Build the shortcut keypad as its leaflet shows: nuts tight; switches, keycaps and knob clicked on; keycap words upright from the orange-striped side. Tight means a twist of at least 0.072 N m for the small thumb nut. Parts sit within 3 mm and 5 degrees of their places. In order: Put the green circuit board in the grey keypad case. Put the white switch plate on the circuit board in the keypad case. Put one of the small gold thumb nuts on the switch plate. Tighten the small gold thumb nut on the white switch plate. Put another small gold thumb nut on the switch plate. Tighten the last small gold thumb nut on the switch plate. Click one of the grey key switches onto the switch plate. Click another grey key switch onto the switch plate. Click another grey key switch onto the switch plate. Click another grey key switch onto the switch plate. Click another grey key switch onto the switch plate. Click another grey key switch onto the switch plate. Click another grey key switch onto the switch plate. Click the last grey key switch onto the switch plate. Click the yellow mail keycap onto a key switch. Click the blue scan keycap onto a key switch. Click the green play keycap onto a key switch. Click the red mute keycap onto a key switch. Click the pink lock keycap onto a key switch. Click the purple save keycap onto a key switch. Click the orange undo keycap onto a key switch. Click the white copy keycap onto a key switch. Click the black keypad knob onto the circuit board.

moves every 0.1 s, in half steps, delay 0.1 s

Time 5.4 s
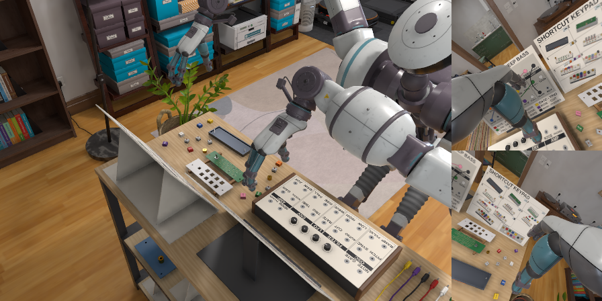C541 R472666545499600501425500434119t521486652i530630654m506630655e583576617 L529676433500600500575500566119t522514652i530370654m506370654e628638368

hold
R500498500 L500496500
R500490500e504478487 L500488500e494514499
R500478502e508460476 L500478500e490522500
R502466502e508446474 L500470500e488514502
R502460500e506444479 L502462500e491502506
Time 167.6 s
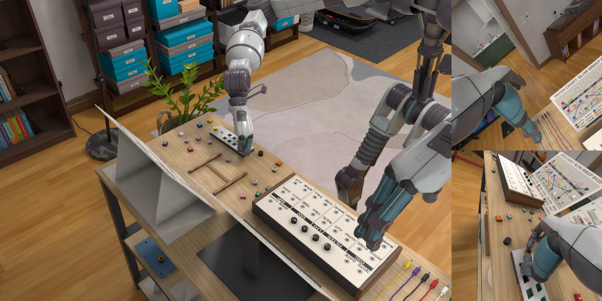C541 R517729515499600501511501401005t524540633i527577635m509555585e541649646 L569613344500600500585500552119t522514652i530370654m506370654e693604379

R501498496500420498500
R501498496502408498500m500500505
R503500495502398498500e464512403
R503498493502390498500m500500502
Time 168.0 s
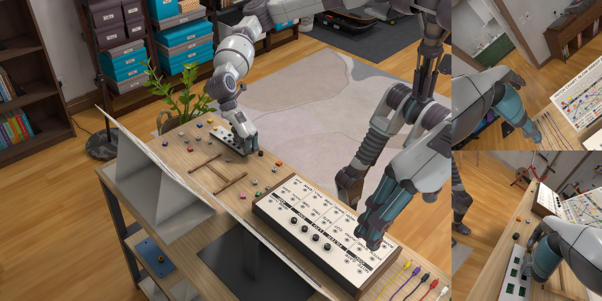C541 R517729515500600500572500430006t524539633i526577635m509554591e534651630 L569613344500600500585500552119t522514652i530370654m506370654e693604379

R503498495502386500500
R506500497504382499500e466498380
R504500497504384499500
R504498497504398499500t500500501
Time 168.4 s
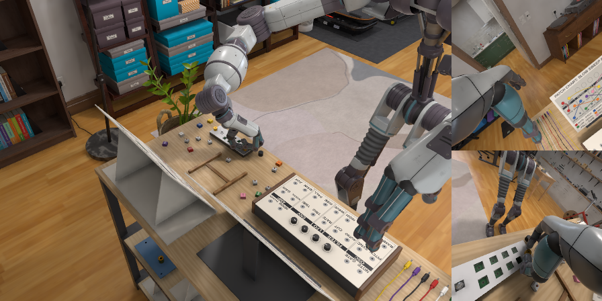C541 R518729514500600499600500503006t524539633i526577635m509554592e528651609 L569613344500600500585500552119t522514652i530370654m506370654e693604379

R502498500504420501500
R500498500504452501500e490486457
R500498502504480501500
R500498500
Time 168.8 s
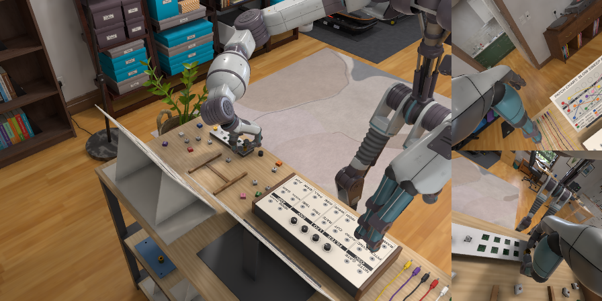C541 R518729514501600500592499540006t524539634i526577635m509554592e527650600 L569613344500600500585500552119t522514652i530370654m506370654e693604379

Rm500500501
hold
hold
R500500500500502500500t500503499i500497500
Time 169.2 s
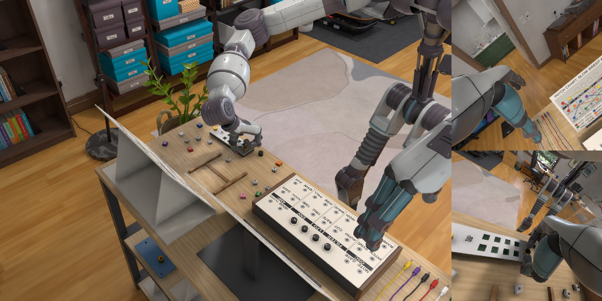C541 R518728514500600501591499540006t524539634i526577635m509554593e526649599 L569613344500600500585500552119t522514652i530370654m506370654e693604379

R502502500500504500500t500505499i501495500
R500502502500508500500t500505500
R500500500500512500500t500499500i501495500
R500500500500530500500t500501499i500499499m500500499
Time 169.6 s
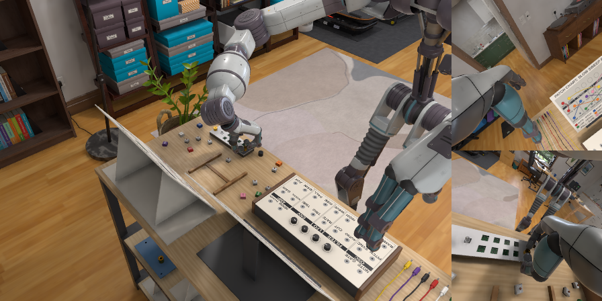C541 R518729514500600501593499537003t524541634i527574636m509554593e526650600 L569613344500600500585500552119t522514652i530370654m506370654e694604379

R500502500500550500500t501503498i500497498m500500497
R496500501500574500500t501507497i500496497m500499496
R496500503500592500500i501496498m500499496e516506580
R496500503498600500500t502507497i501495498m500500496
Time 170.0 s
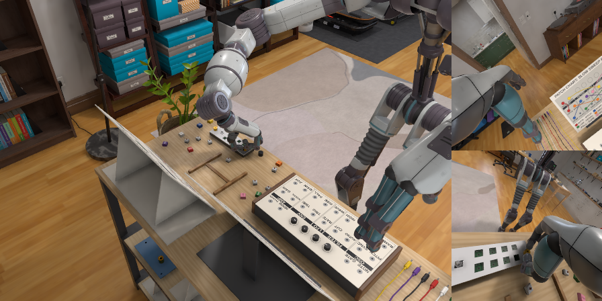C541 R518729514500600502600500498002t524541633i527573635m509554590e528652606 L569613344500600500585500552119t522514652i530370654m506370654e694604379

R496500503496600501500t502507498m500500496
R496500503496600501500m500500496e531496604
R497498505496602501500m500500496
R499498504496598501500
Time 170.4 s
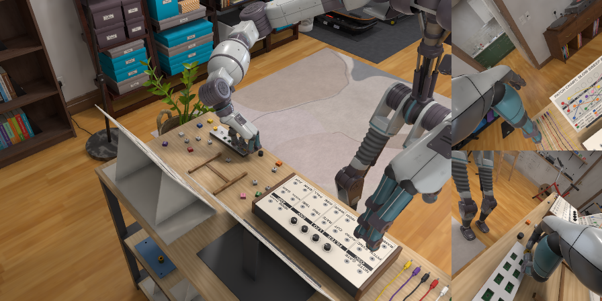C541 R517729514500600503575502434001t524542633i527573635m509554585e533652625 L569613344500600500585500552119t522514652i530370654m506370654e694604379

R499500506496594501500m500500496
R501500504496584501500e525480573
R501500504496576501500
R501500504496570503500m500501498
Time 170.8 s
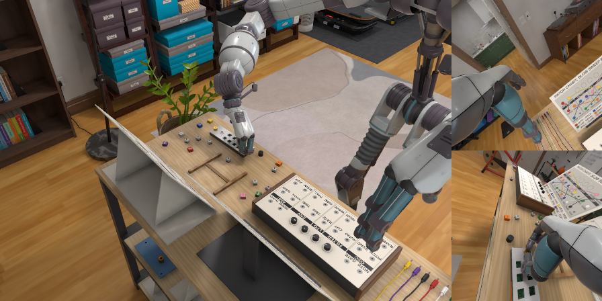C541 R516729515501600503515502401001t524542633i527573635m509554581e539648643 L569613344500600500585500552119t522514652i530370654m506370654e693604379

R503500504496568503500
R503500504496568503500
R503500504498568502500
R502500502498570502500
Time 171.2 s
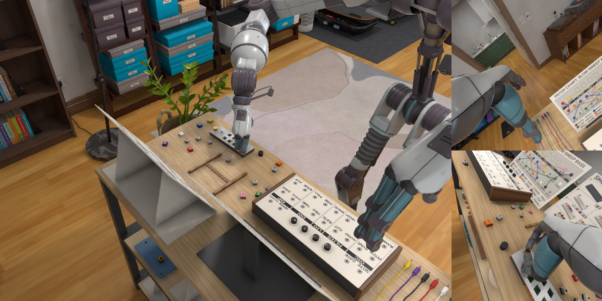C541 R516729515501600502473502404001t524543633i527573635m509555579e542649648 L569613344500600500585500552119t522514652i530370654m506370654e693604379

R502500502498574502500
R504500501500584502500
R504500501500592502500e524570465
R504500501501598504500
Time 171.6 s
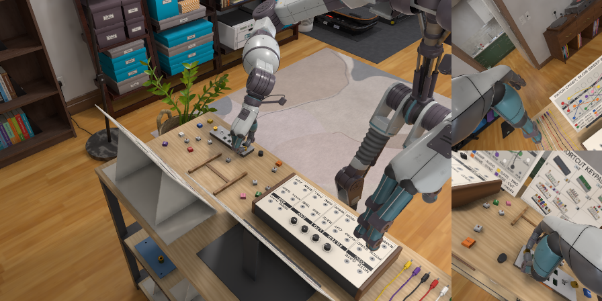C541 R517729516502600501427502432001t524543633i527573635m509555579e548658648 L569613344500600500585500552119t522514652i530370654m506370654e693604379

R504500501503600504500
R504500499503590504500e514580418
R504500499505576503500
R504500499505548503500
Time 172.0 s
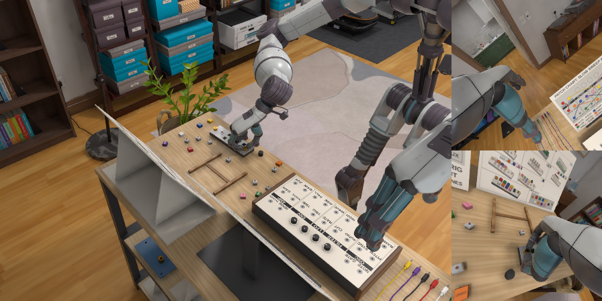C541 R517729516501600500400501496001t524543633i527573635m509555579e552677633 L569613344500600500585500552119t522514652i530370654m506370654e693604379

R502500498
R500500500502504502500
R500500500
Rt501503499i501495498m500501499
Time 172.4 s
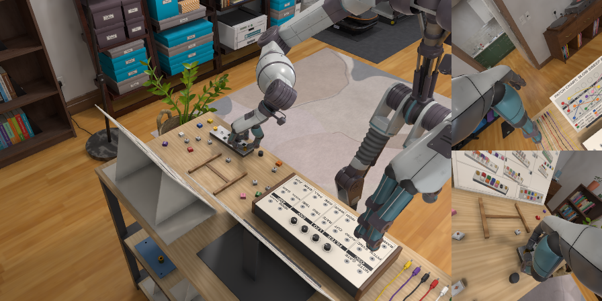C541 R518729516501600500400500505001t524543633i527573635m509555579e553679630 L569613344500600500585500552119t522514652i530370654m506370654e693604379

Rt500502499i500498499
R500500498502498500500t499500500i499500500m500499500
R500500500500482500500t500499500i500501500m500499501
R500500500500462500500i500501500e491464538
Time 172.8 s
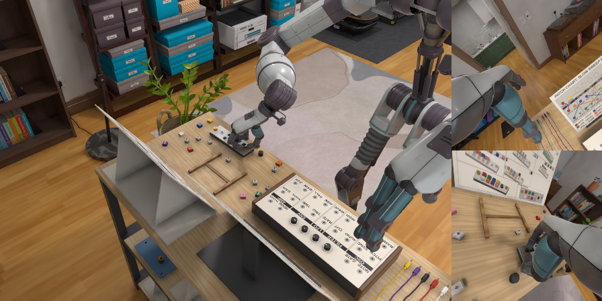C541 R518729516501600501400501503003t523542633i527574636m509555579e553679629 L569613344500600500585500552119t522514652i530370654m506370654e693604379

R498502500500436500500t501499500
R496500499500412500500t500498500i500502500
R498502500498398498500
R496498499497398496500e477410567
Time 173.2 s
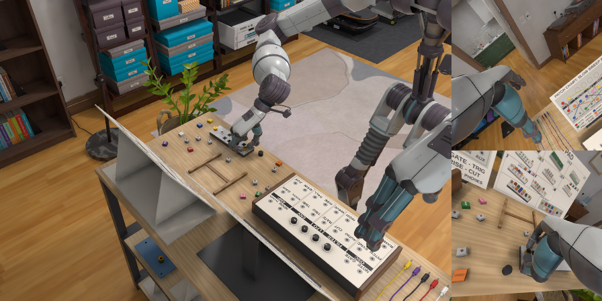C541 R517729516500600503415501447006t524540633i527576636m509555579e550666643 L569613344500600500585500552119t522514652i530370654m506370654e693604379

R496498499495406497500m500500503
R496496499495414497500m500499506
R498500498495422497500m500500507
R497496496497430496500m500500507
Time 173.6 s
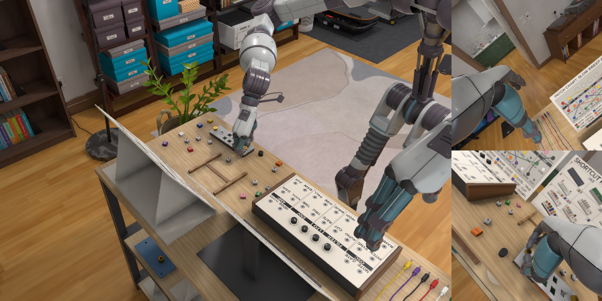C541 R517729516499600503455502410006t524539633i527577636m509554583e546654648 L569613344500600500585500552119t522514652i530370654m506370654e694604379

R498498498497434496500m500500507
R497498496498436498500
R497500496498436498500m500500504
R499498496500432498500
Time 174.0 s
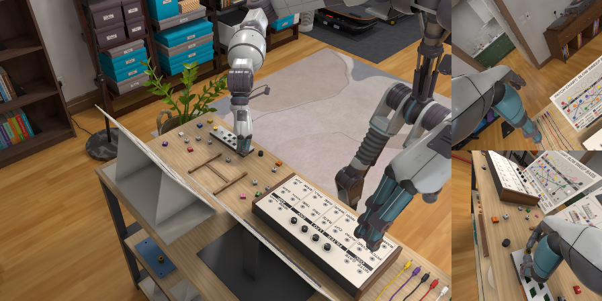C541 R516729515499600501506501400006t524539633i527577636m509554592e540647645 L569613344500600500585500552119t522514652i530370654m506370654e693604379

R500498498501424496500
R501500496501416496500
R503500495500408498500
R503500495502400498500e467514406
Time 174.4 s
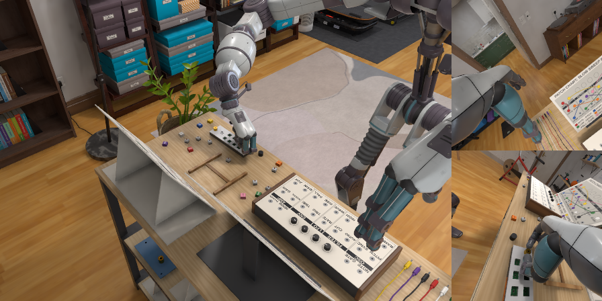C541 R517729515500600501552501415006t524539633i527577636m509554593e536648638 L569613344500600500585500552119t522514652i530370654m506370654e693604379

R503498495502394498500
R503498495502392500500
R504500497504392499500e468496390
R504498497504392499500
